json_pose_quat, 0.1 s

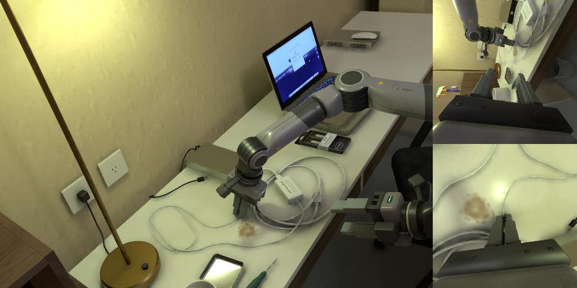R 587 -418 18, 27 -10 -96, 68 -68 27, 9. L 390 -194 155, 72 -60 -34, -28 21 -94, 50. Camera 616 358 780, -1 -83 -56, -98 13 -18
{"right": {"position": [0.587, -0.418, 0.018], "rotation": [0.102, 0.911, 0.386, 0.106], "gripper": 0.009}, "left": {"position": [0.390, -0.194, 0.155], "rotation": [0.239, -0.355, 0.739, -0.521], "gripper": 0.050}}

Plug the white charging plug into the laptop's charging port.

{"right": {"position": [0.586, -0.418, 0.017], "rotation": [0.100, 0.911, 0.387, 0.103], "gripper": 0.024}, "left": {"rotation": [0.240, -0.354, 0.739, -0.521]}}
